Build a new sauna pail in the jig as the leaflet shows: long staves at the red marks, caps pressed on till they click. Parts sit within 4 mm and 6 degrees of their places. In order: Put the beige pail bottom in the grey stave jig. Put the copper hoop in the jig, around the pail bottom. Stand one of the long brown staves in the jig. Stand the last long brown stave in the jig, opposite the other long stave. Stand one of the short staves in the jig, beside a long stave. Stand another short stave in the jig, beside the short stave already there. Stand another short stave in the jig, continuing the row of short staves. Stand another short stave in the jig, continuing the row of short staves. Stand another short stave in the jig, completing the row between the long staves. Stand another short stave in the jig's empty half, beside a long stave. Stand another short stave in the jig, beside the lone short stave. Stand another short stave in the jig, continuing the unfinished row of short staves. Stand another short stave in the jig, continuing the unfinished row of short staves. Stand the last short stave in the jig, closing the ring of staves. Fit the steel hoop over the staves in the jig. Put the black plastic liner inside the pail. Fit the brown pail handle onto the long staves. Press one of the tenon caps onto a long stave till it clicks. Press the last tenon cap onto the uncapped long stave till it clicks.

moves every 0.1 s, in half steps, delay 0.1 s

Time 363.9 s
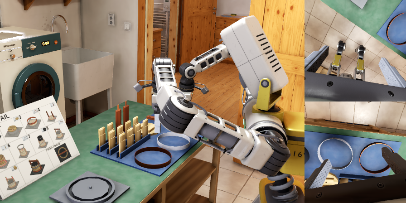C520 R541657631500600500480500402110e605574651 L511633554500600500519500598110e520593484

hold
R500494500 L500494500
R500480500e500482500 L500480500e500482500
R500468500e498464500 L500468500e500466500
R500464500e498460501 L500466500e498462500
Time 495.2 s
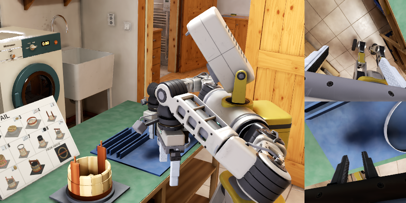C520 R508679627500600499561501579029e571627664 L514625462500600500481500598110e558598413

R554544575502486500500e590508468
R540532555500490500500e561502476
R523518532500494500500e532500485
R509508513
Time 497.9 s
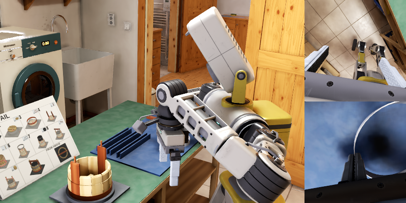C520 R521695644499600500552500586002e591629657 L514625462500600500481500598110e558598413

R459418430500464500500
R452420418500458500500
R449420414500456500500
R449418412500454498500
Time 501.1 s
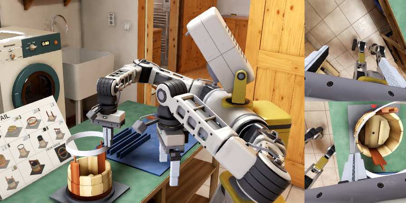C520 R464651546499600500406499533002e491599613 L514625462500600500481500598110e558598413

R500548500
R500552500
R500552500
R500550500500500502500
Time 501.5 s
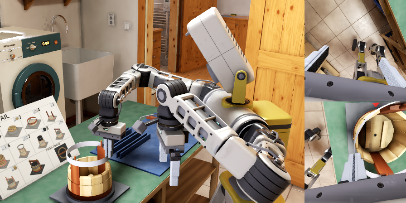C520 R464660546498600500406498533002e490604613 L514625462500600500481500598110e558598413

R500546500
R500538500
R500530500
R500516500
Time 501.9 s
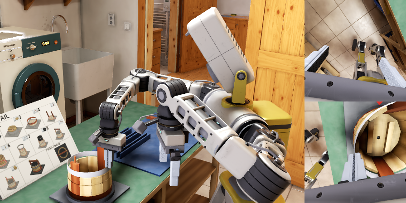C520 R464671546498600500406498533002e490609613 L514625462500600500481500598110e558598413

hold
hold
hold
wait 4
R500500500500500500514
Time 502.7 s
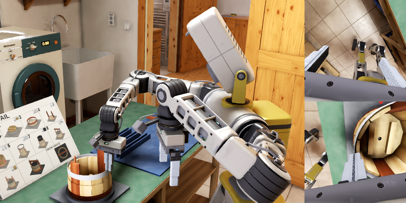C520 R464674546497600500406498533002e489610613 L514625462500600500481500598110e558598413

hold
hold
hold
R501488502500502500500
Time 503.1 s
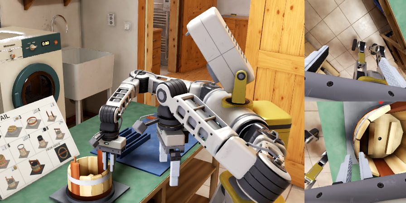C520 R464674546498600500406498533016e489610613 L514625462500600500481500598110e558598413

R504470509500504500500
R518468535502514500500e516478537
R539484575502530500500e532482572
R553500605500542500503
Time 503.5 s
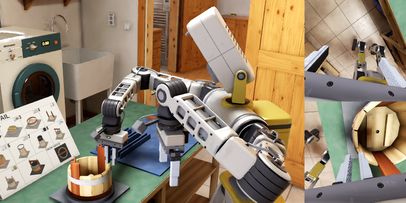C520 R467669551497600501408497540016e491607617 L513625462500600500481500598110e558598413

R558506617500546502500
R561506620502548500500
R563506620502548500500
R561506622502548500500
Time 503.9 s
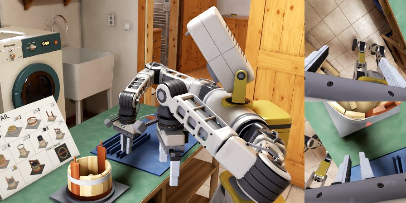C520 R480670577496600502428496569019e505608640 L514625462500600500481500598110e558598413

R561508622502548499500
R561508622502548499503
R561506622504548501500
R561506622504548501500
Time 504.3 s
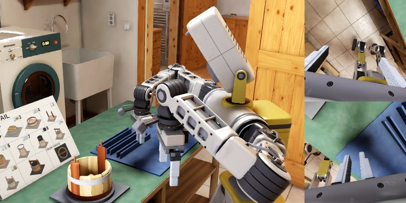C520 R492671599497600503452496588019e531614659 L513625462500600500481500598110e558598413

R563506622502546499500e655542523
R563506622502546499500e649546503
R561508622502548499500e643540489
R563508622504548499500e625532475
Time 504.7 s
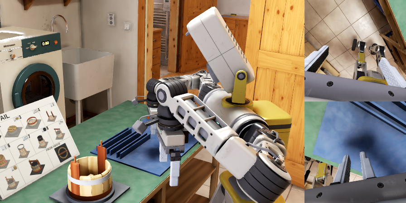C520 R507673628498600505490495599022e564623665 L514625462500600500481500598110e558598413

R563508622504548499503e610512469
R563506622502548499500e592490469
R562506624503548497500e575490471
R562506624502548499500e556498472
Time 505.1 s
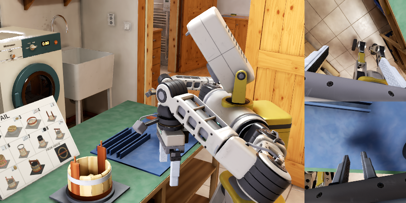C520 R520674655501600507526493596025e589626659 L514625462500600500481500598110e558598413

R563506622502548499500e543500477
R563506620504546499503e527500484
R560506616504546499500e514498491
R552504599502540499500e505498497
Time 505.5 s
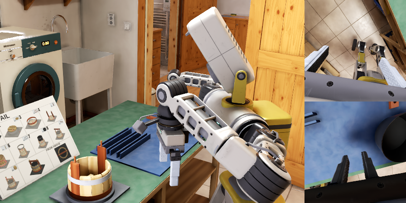C520 R534676680505600507558492581028e599626654 L514625462500600500481500598110e558598413

R538502573502528499500e498498501
R520502544502516499500e495498503
R507500520
hold
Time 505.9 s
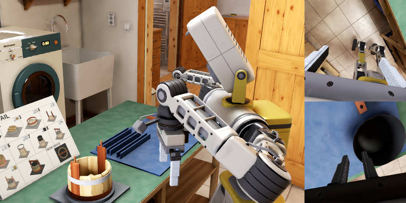C520 R541676694507600506572491569028e599626654 L514625462500600500481500598110e558598413

hold
hold
R498520500
R498540500
R498548501
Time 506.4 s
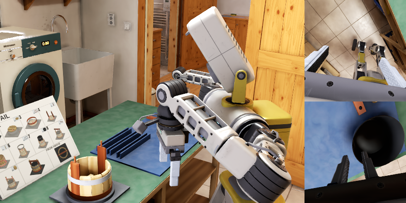C520 R541677694507600507572490569028e599626654 L514625462500600500481500598110e558598413

R500544502e498514500
R500526500e498512500
R500508500500502500472e500508498
hold
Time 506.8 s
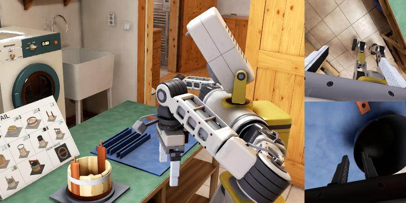C520 R540686694507600507572490569028e598628654 L514625462500600500481500598110e558598413

R500500500500500500500
hold
R500496500
R500480500
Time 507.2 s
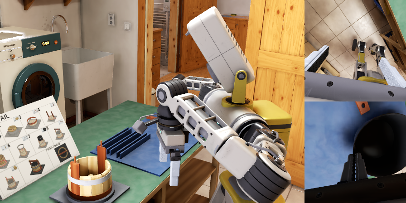C520 R540686694507600507572490569004e598629654 L514625462500600500481500598110e558598413

R497460495500498500500
R483448469500488500500
R467446441500476500500e502490500
R455452415500466500500e495482505
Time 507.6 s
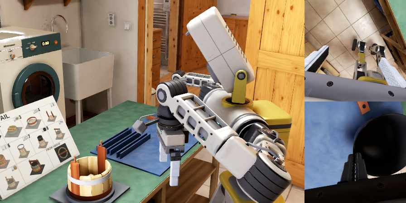C520 R539679692506600507569491571004e599626654 L514625462500600500481500598110e558598413

R446458400500460500500e487464511
R442462393500458498500e477470517
R442462393498458500500e462472522
R440462393498456500500e450468527
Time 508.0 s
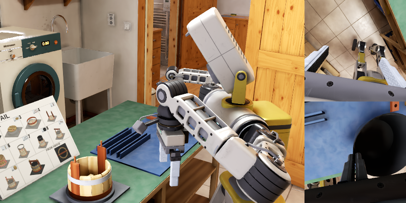C520 R528669671504599510546489588004e596621656 L514625462500600500481500598110e558598413

R440462391498456500500e437480530
R440462391500458500500e423478529 Le500500500
R442462393500458500500e407478527
R442462391498456500500e391494525
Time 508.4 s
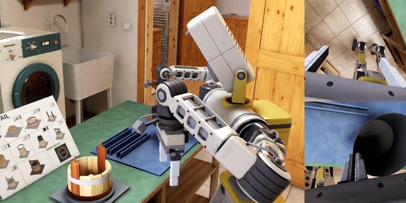C520 R515661648501599510516490598004e583615662 L514625462500600500481500598110e558598413

R440462391498456500500e373504516
R438462392500458500500
R440462393500458500500
R440462393498456501500
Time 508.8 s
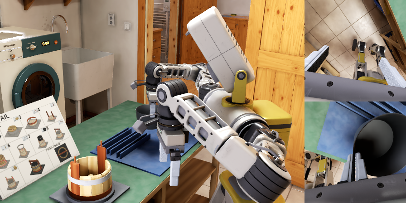C520 R502653624499599510484490598004e555614665 L514625462500600500481500598110e558598413

R442462391498456500500
R442462391500458500500e362490440
R442462391500458502500e378474427
R442462391500456502500e399454424
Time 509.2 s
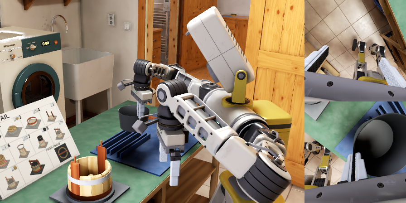C520 R489644601496600509453490588004e524614656 L513625462500600500481500598110e558598413

R442460391500456500500e418432420
R440460391500458500500e435422418
R440462391498458501500e448424411
R442462393498458501500e455438407
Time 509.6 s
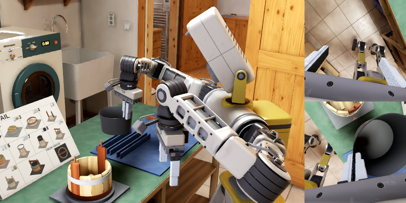C520 R478637580494600508430490571004e505601638 L513625462500600500481500598110e558598413

R441464395500458502500e456460401
R446486402500460502500e459484406
R453512414500466502500e467502422
R470534447498478501500e480514456
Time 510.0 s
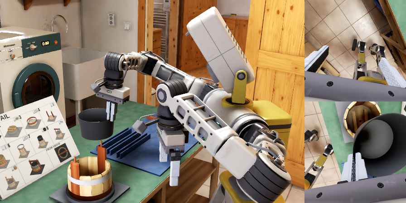C520 R465629554492600505410491542004e495591617 L514625462500600500481500598110e558598413

R487542478498490501500
R495530497
hold
hold
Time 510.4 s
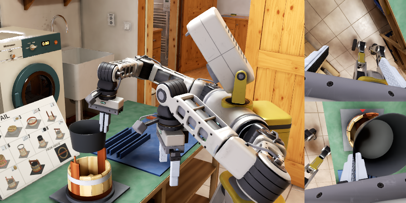C520 R460636547491600503406490533004e492594611 L513625462500600500481500598110e558598413

hold
R499522504
R501546506500500502500
R501572506
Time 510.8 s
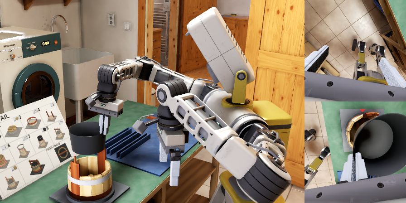C520 R460638547491600503406490533004e492595612 L514625462500600500481500598110e558598413

R500588502
R500596500
R500592500
R500580500
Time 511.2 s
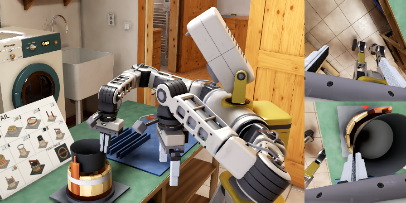C520 R460659548490599503406490533004e491604614 L513625462500600500481500598110e558598413

R500564500
R500552500
R500540500
R500522500
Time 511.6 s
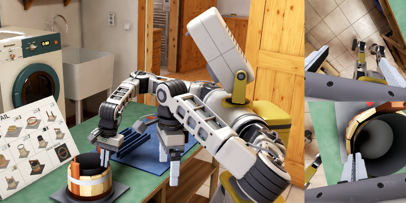C520 R460672548490599503406490533004e490611614 L514625462500600500481500598110e558598413

hold
hold
hold
R500500500500500500512
hold
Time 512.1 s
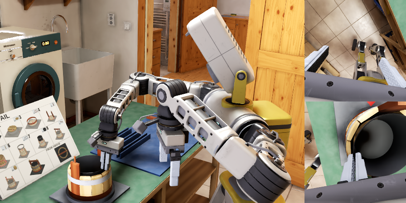C520 R460674548490599503406490533004e490612614 L514625462500600500481500598110e558598413

hold
hold
R500488500
R500466500e502478500
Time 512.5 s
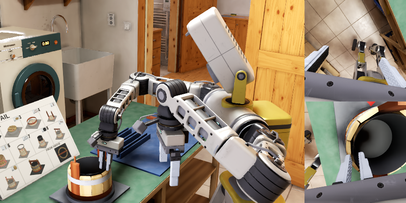C520 R460674548490599503406490533016e490612614 L514625462500600500481500598110e558598413

R502436509498502501500e507466512
R505410520498506501500e513458522
R513416548496514499503e524464545
R524448588494524501500
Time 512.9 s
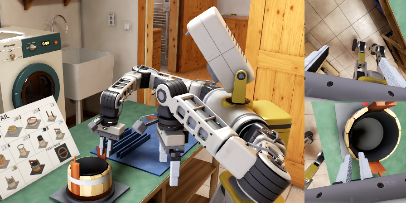C520 R461659551489599502407489536016e491606617 L514625462500600500481500598110e558598413

R531484617494532501500
R534510623493534502500
R532524623493534502500
R533530625493534502500
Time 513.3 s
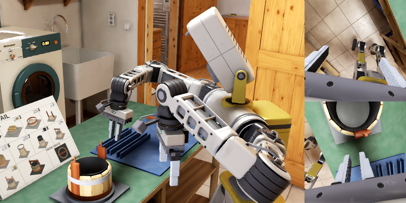C520 R468656575488599499418491557019e504606638 L514625462500600500481500598110e558598413

R533530625493534502504
R534530623493534502500
R531528625493534504500
R531528625495534505500
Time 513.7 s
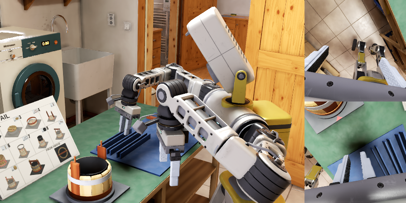C520 R475663603485599496436493577023e527613657 L514625462500600500481500598110e558598413

R531528625495534505503
R531528625495534505500e617524516
R531528625495534505500e609524508
R531526625496534507500e599520499
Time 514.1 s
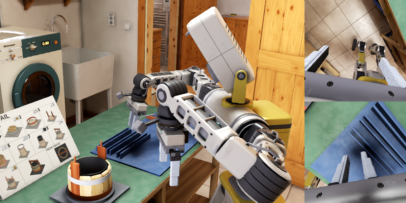C520 R482669630479598496458495591026e554619665 L514625462500600500481500598110e558598413

R533528625496534507503e586516492
R531526627496534507500e573518489
R531526627498534508500e561512488
R533528627498536508500e550512488
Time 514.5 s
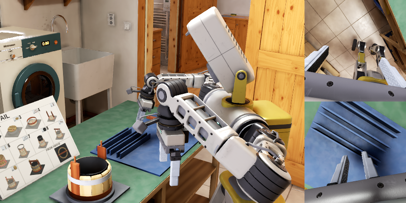C520 R489675657473596499483497598029e573623664 L514625462500600500481500598110e558598413

R531528627498536508503e535508490
R531528627500534508500e525510492
R531528627500534508500e516512494
R531526627500534508500e500514498
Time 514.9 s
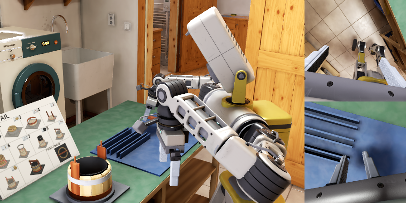C520 R496681685468595505509498600032e582625661 L514625462500600500481500598110e558598413

R531526627502534509503e489514502
R531526627502534509500e481512504
R529526626502532509500e468510507
R528524622502532509500e457510508
